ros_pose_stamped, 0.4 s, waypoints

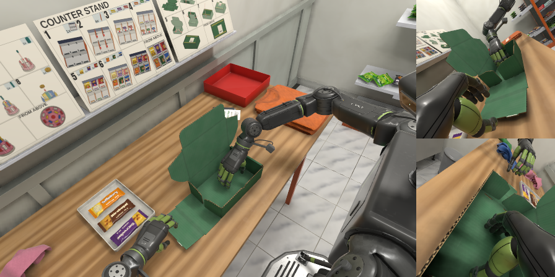R 481 -29 17, 1 1 -100, 8 100 1, 80, tips 15 -1 125, 21 94 125, 4 93 125, -13 95 122, -28 96 107. L 498 306 67, 13 -48 -87, -22 84 -49, 40, tips 15 -19 125, 21 -75 125, 4 -74 125, -12 -75 122, -27 -77 109. Base. Camera 154 459 816, 49 -52 -70, -77 -64 -6
right_pose: {position: {x: 0.4809, y: -0.0291, z: 0.0168}, orientation: {x: 0.039, y: 0.999, z: 0.006, w: 0.005}}
right_gripper: {position: 0.0797}
right_thumb: {thumb_x: 0.0148, thumb_y: -0.0010, thumb_z: 0.1246}
right_index: {index_x: 0.0211, index_y: 0.0944, index_z: 0.1251}
right_middle: {middle_x: 0.0040, middle_y: 0.0929, middle_z: 0.1253}
right_ring: {ring_x: -0.0128, ring_y: 0.0949, ring_z: 0.1216}
right_little: {little_x: -0.0281, little_y: 0.0957, little_z: 0.1068}
left_pose: {position: {x: 0.4983, y: 0.3059, z: 0.0669}, orientation: {x: -0.122, y: 0.959, z: -0.254, w: 0.033}}
left_gripper: {position: 0.0401}
left_thumb: {thumb_x: 0.0150, thumb_y: -0.0192, thumb_z: 0.1246}
left_index: {index_x: 0.0213, index_y: -0.0745, index_z: 0.1254}
left_middle: {middle_x: 0.0036, middle_y: -0.0741, middle_z: 0.1254}
left_ring: {ring_x: -0.0123, ring_y: -0.0753, ring_z: 0.1216}
left_little: {little_x: -0.0274, little_y: -0.0770, little_z: 0.1091}
base: {forward: 0.0000, left: 0.0000, turn_left: 0.000}

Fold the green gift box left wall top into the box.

right_pose: {position: {x: 0.4801, y: -0.0313, z: 0.0033}, orientation: {x: 0.041, y: 0.999, z: 0.000, w: -0.001}}
right_gripper: {position: 0.0793}
right_thumb: {thumb_x: 0.0149, thumb_y: 0.0038, thumb_z: 0.1246}
right_index: {index_x: 0.0212, index_y: 0.0943, index_z: 0.1252}
right_middle: {middle_x: 0.0010, middle_y: 0.1029, middle_z: 0.1263}
right_ring: {ring_x: -0.0127, ring_y: 0.0940, ring_z: 0.1214}
left_pose: {position: {x: 0.5276, y: 0.2965, z: 0.0359}, orientation: {x: -0.127, y: 0.957, z: -0.260, w: 0.031}}
left_gripper: {position: 0.0402}
left_thumb: {thumb_x: 0.0150, thumb_y: -0.0191, thumb_z: 0.1246}
left_index: {index_x: 0.0212, index_y: -0.0746, index_z: 0.1254}
left_middle: {middle_x: 0.0036, middle_y: -0.0738, middle_z: 0.1254}
left_ring: {ring_x: -0.0123, ring_y: -0.0752, ring_z: 0.1216}
left_little: {little_x: -0.0273, little_y: -0.0769, little_z: 0.1091}
base: {forward: 0.0000, left: -0.0001, turn_left: 0.000}
